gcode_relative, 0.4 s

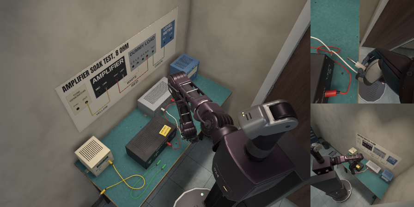R 50 -368 99, 37 -22 -90, -93 -3 -37, 3, tips 16 28 90, 15 49 91, 5 38 53, -8 36 47, -18 35 42. Base. Camera 423 173 1234, -20 -59 -78, -94 34 -2

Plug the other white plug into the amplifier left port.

G91 G1 X2.9 Y4.6 Z-22.8 A1.6 B-8.8 C18.3 S0.0
